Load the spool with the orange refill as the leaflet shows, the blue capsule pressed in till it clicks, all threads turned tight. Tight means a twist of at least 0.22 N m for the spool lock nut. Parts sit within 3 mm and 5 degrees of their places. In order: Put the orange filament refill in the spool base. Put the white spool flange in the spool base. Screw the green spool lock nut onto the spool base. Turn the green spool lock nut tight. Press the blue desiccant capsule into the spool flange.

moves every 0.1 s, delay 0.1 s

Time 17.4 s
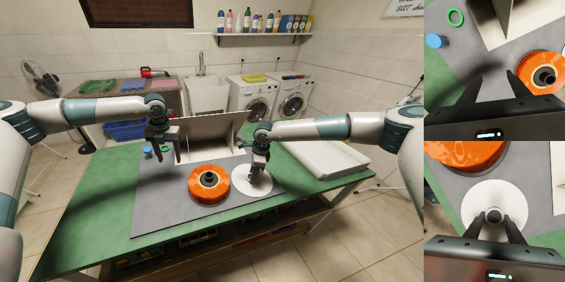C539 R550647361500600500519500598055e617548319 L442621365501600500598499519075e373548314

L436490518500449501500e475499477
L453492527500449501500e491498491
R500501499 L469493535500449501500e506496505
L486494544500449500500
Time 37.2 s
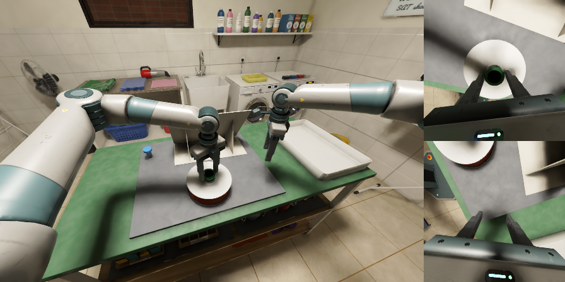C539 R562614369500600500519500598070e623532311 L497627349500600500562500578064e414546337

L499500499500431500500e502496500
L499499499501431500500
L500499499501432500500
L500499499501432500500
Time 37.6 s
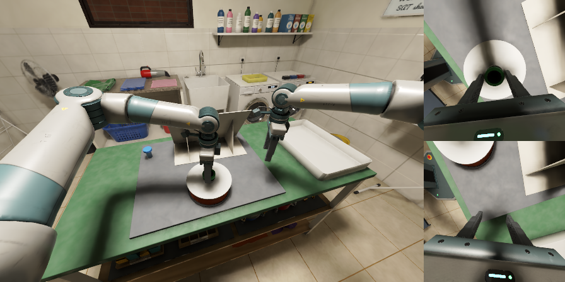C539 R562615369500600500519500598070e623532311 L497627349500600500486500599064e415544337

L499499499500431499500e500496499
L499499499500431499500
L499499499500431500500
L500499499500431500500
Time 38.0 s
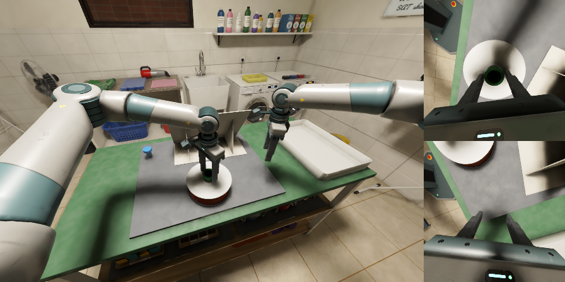C539 R562614369500600500519500598070e623532311 L497627349500600500414500550064e414542336

L500499499500435500500
L499499499500454500500
L499499499500475500500
hold
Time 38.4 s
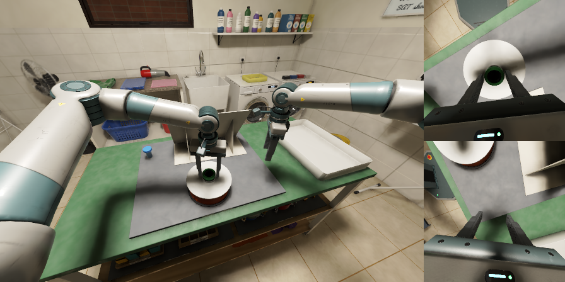C539 R562614369500600500519500598070e623532311 L497627349500600500400500496064e415541336

hold
hold
hold
L499499499500500500460
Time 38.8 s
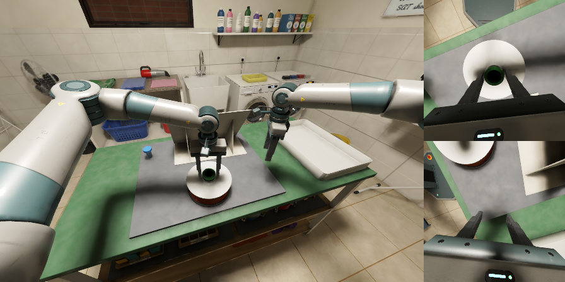C539 R562614369500600500519500598070e623532311 L497627349500600500400500491064e415541336

L499499499500500500460
L499499499500500500460
L499499499500500500490
L499499499500512500490
L499499499500534500490e502502501
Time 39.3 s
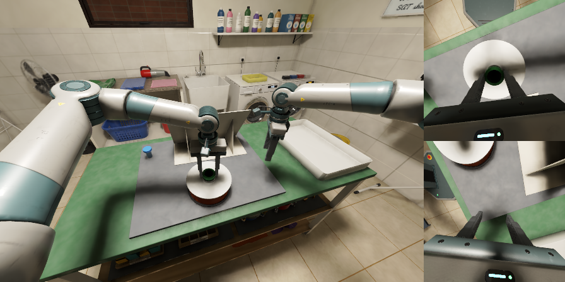C539 R562614369500600500519500598070e623532311 L497627349500600500400500494055e415541336

L499500499500553500500
R499499499 L499500499500564500500
L499500499500567500500
L499500499500569500500e500506501
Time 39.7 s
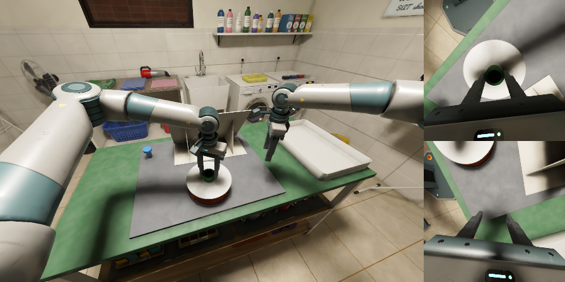C539 R562615369500600500519500598070e623532312 L497627349500600500413500549055e414543337

L499500499500569500500
L499500499500569500500
L499500499500569500500
L499500498500569500500e501506501
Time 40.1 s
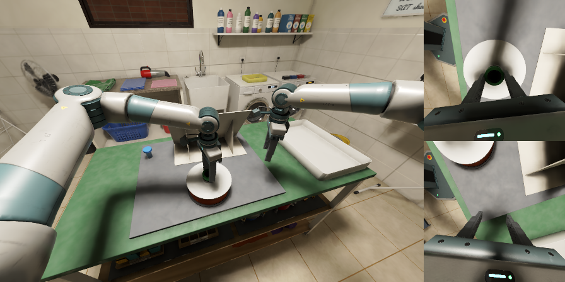C539 R562615369500600500519500598070e623532312 L497627349500600500475500597055e414545337

L499500498500569500500
L499500498500569500500
L499500498500569500500e499504500
L499500499500569500500
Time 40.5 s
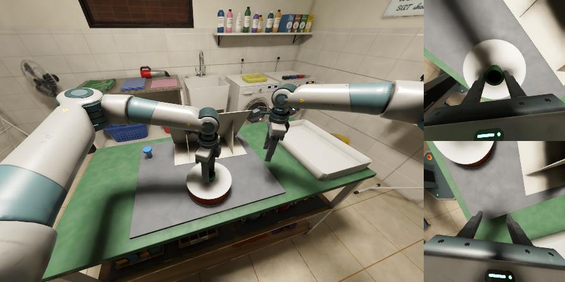C539 R562615369500600500519500598070e623532312 L497628349500600500553500585055e414546337

L499500499500569500500
L499500499500569500500
L499500499500569500500e501505501
L499500499500569500500
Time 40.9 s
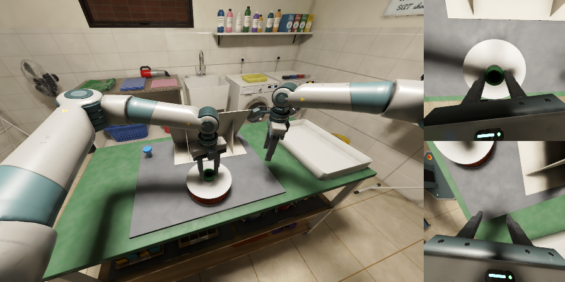C539 R562614369500600500519500598070e623532312 L497627349500600500598500520055e414547337

L499500499500569500500
L499500499500569500500
L499500499500569500500e499503500
L499500499500569500500
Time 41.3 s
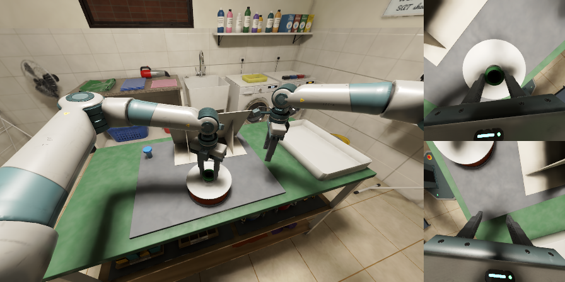C539 R562615369500600500519500598070e623532312 L497628349500600500582500443055e413549337

L499500499500557500500
L499500499500535500500
L499500499500516500500
hold
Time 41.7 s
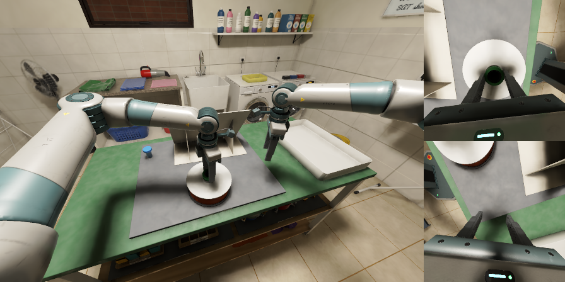C539 R562614369500600500519500598070e623532312 L497627349500600500536500407055e413549337

hold
hold
L499500499500500500510
hold
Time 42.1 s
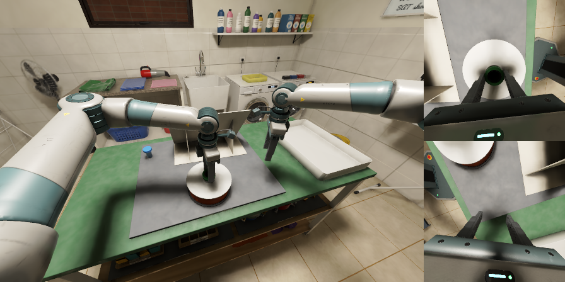C539 R562614369500600500519500598070e623532312 L497628349500600500534500406055e413549337

hold
hold
L500498499500496500500
L500499498500477500500
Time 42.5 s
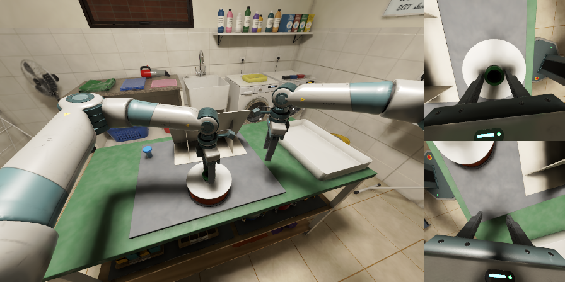C539 R562614369500600500519500598070e623532312 L497628349500600500537500407065e413549337

L500499498500456500500
L500499499500440500500e501496500
L500499499500434500500
L500499499500432500500
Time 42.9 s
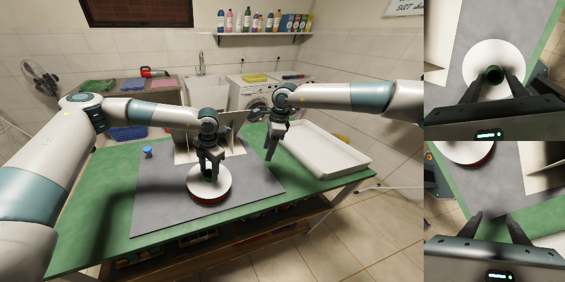C539 R562614369500600500519500598070e623532311 L497628349500600500587500450065e414548337

L500499499500432500500
L499499499500431500500
L499499499500431500500
L499499499500431500500e501496500
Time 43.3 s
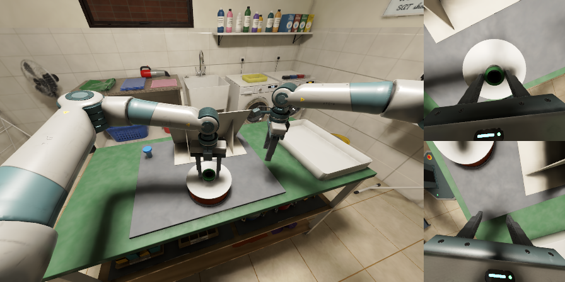C539 R562614369500600500519500598070e623532311 L497628349500600500598500519065e414548337

L500499499500431500500
L500499499500431500500
L500499499500431500500
L499499499500431500500e501497500
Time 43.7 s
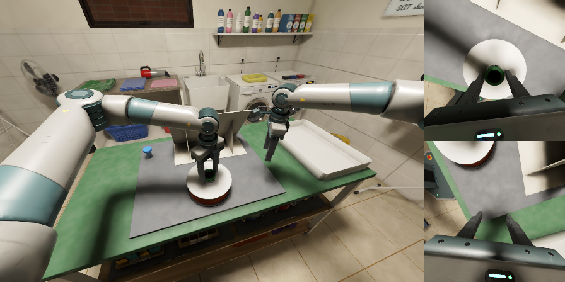C539 R562614369500600500519500598070e623532312 L497628349500600500554500584065e414546337

L499499499501432500500
L499499499501432500500
L500499499501432500500
L500499499500431499500e502497500
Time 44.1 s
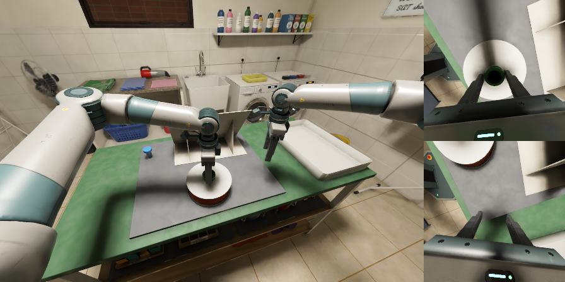C539 R562615369500600500519500598070e623532312 L497628349500600500477500597065e414545337

L500499499500431499500
L499499499500431500500
L499499499500431500500e503496500
L499500499500431500500
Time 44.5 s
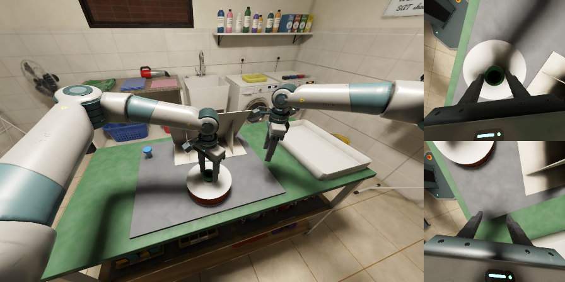C539 R562615369500600500519500598070e623532312 L497628349500600500409500542065e415543337

L500499499500435500500
L500499499500454500500
L499499499500475500500
hold
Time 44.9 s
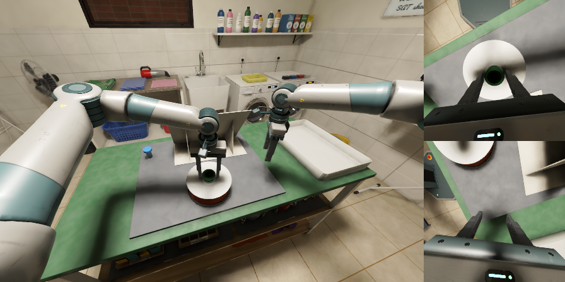C539 R562615369500600500519500598070e623532312 L497628349500600500400500493065e415542337

hold
hold
hold
L500499499500500500460
L500499499500500500460
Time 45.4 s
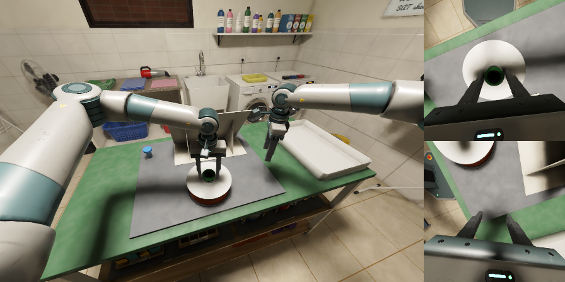C539 R562615369500600500519500598070e623532312 L497628349500600500400500492056e415542337

L500499499500500500460
L499499499501500500490
L499499499501512500490
L499499499500534500490e500500500
